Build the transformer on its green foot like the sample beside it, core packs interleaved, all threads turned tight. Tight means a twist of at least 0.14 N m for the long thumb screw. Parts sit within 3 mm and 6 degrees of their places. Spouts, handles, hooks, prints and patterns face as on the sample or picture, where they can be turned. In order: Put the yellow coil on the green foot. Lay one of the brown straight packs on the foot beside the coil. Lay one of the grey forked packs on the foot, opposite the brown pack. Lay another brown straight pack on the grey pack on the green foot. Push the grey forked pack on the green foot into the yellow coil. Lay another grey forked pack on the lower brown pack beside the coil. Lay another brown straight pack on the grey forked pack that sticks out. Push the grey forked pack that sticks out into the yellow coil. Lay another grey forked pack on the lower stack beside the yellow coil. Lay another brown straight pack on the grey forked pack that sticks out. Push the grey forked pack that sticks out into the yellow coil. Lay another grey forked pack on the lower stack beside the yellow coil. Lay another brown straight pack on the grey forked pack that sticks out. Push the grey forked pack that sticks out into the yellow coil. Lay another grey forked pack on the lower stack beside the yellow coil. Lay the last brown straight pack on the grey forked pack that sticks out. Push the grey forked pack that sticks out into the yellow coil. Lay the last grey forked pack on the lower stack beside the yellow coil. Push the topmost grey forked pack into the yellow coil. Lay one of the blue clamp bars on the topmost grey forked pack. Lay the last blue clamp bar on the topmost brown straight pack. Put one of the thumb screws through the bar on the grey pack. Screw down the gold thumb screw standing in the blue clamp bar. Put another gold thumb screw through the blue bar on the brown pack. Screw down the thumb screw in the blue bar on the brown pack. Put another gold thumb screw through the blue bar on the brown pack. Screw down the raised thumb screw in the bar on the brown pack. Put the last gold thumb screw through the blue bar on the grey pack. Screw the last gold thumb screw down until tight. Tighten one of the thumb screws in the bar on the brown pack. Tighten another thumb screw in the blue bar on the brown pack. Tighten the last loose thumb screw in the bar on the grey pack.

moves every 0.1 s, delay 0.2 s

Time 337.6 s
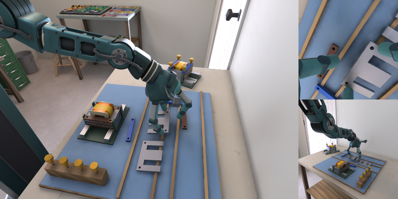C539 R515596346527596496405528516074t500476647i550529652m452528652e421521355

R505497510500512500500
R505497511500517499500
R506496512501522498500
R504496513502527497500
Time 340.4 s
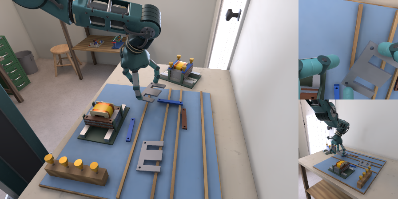C539 R491591382511599506579496438074t500476647i550529652m452528653e437509363

R463501501500534506500
R460501501499537506500
R461502501498540505500
R467503501497540504500
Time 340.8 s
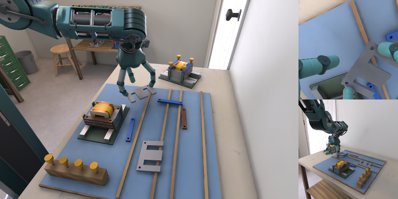C539 R485591385505600505543502410074t500476647i550529652m452528653e422521361

R475505499498532503500
R483506496499521501500
R492505496499510500500
hold
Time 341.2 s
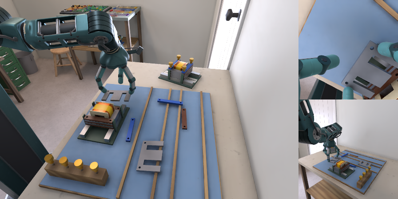C539 R468593385499600501485500401074t500476647i550529652m452528653e401530361

hold
R500499500500500500500
hold
hold
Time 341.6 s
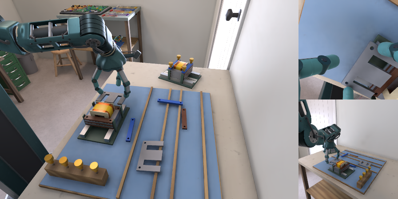C539 R466594384500600500476500403074t500476647i550529652m452528653e397531360

hold
hold
hold
R500501499500502500500
R500501498500504500500
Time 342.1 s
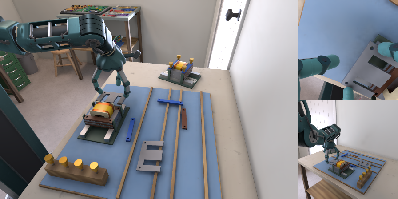C539 R466594384500600500476500403074t500476647i550529652m452528653e397531360

R499501496
R499500494
R500500495
hold
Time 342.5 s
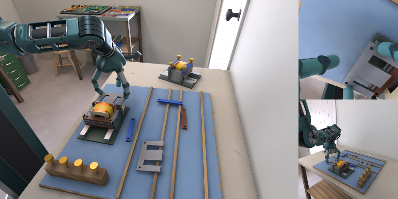C539 R466595383500600501472500404074t500476647i550529652m452528653e396531360

R500499498500498500500
R498499497500497500500
R497499495500497500500
R497499493
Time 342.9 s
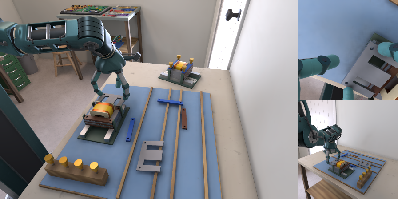C539 R466595382499600501474501403074t500476647i550529652m452528653e396531360

R497498493
R498498494
R499499495
R499499496
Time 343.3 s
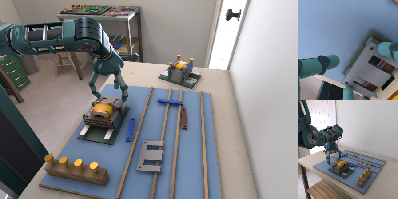C539 R465595379500600501476501403074t500476647i550529652m452528653e395531359

hold
R500499499
hold
hold
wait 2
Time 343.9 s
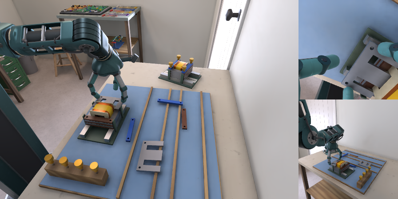C539 R464594378500600501476501403074t500476647i550529652m452528653e395532359

R499499495
R498498490
R498498489
R498499491
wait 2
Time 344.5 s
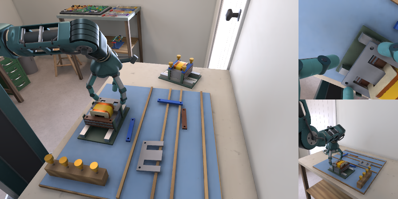C539 R464594375500600501476501403074t500476647i550529652m452528653e394532358

R500500500
hold
hold
hold
hold
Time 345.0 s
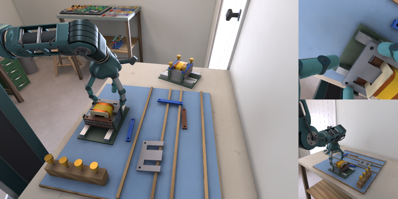C539 R464594373500600501476501403074t500476647i550529652m452528653e394532358

hold
Rt500493503i473484496m526485495
Rt500477505i488493499m511494499
Rt500467505i501500500m498501500
Rt500471503i503501500m496502500
Rm495503500
Rt500494500i503502500
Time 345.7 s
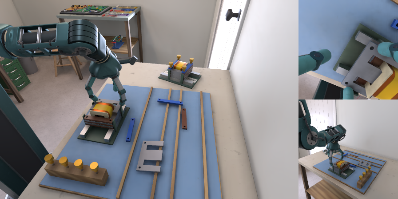C539 R464594373500600501476501403088t500456652i550529652m452528653e394532358

Ri503502500m498501500
hold
Ri503502500m501500500
hold
hold
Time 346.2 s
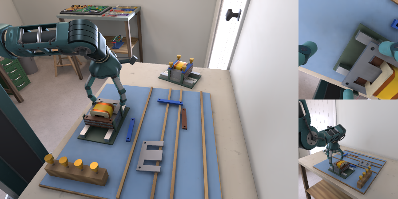C539 R464594374500600501476501403103t500440653i551530653m447530653e394532358

R500490503t500498500i505503500m499501500
R503480505500499500500
R512476506501491498500i502501500
R525479504501480496500i499499500
R542485502501469493500i498499500
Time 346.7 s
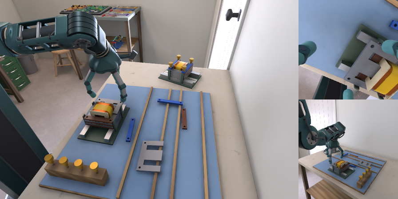C539 R465589375500600501478501403108t500439653i556532653m447531653e394532358

R554491499501461490500
R559494498500459489500
R556495498499461489500
R548495498497465490500
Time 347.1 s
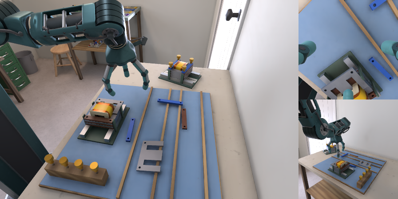C539 R482584375510599504524502403107t500438653i554531653m447531653e411526357

R538496497496467492500
R523496494494464493500
R510496491492460493500
R500497490489457495500
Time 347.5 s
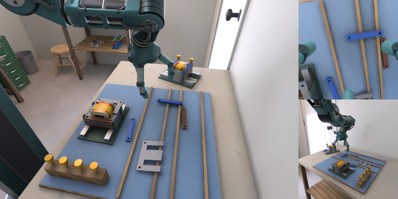C539 R502582374520598508567492427107t500438653i554531653m447531653e435510357

R497496490488456496500
R498495490486456498500
R498496490485456499500
R500496491485456500500
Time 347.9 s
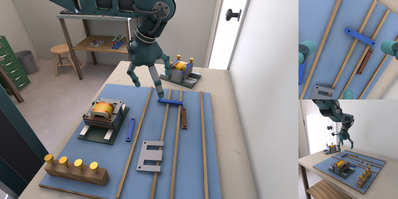C539 R503580370523597507594480473107t500438653i554531653m447531653e442504360

R502497492484457501500
R505496492483457501500
R506496493483457502500
R507497493483457504500
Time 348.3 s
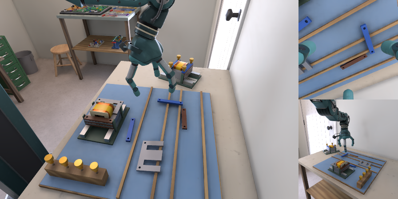C539 R503578366521598499588482545107t500438653i554531653m447531653e443502365

R510497493483457504500
R513497493484457505500
R515497493485457506500
R518497493485457507500
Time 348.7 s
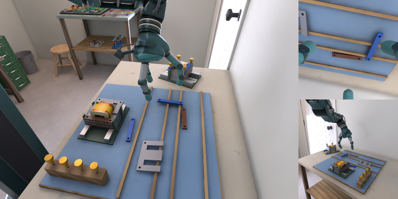C539 R506577362520597488545502589107t500438653i554531653m447531653e441503371

R521498493486457507500
R526497493488457507500
R530497493489456507500
R532497492491456506500
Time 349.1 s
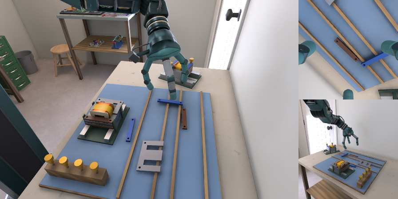C539 R514576359519596481484522596107t500438653i554531653m447531653e439505373

R533498492492455505500
R531498492495455504500
R527499493496456505500
R519499493498462503500
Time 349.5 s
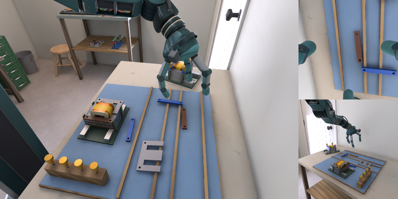C539 R527575356522596481428529563107t500438653i554531653m447531653e440505369

R512498494499469502500
R506499495500478501500
R504499497500485500500
R502500498
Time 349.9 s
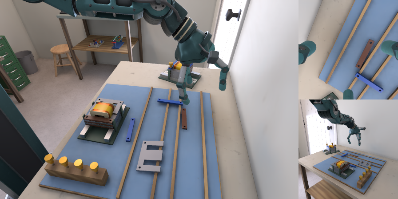C539 R534574354524596489405526519107t500438653i554531653m447531653e440506361

hold
hold
R499501500500499500500
hold
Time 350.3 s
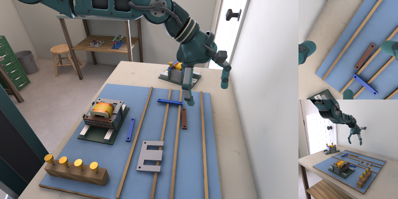C539 R535574353525596492404526510107t500438653i554531653m447531653e440506359

hold
hold
R500504500e500505500
R500511500e500512500
R500519500e500518500
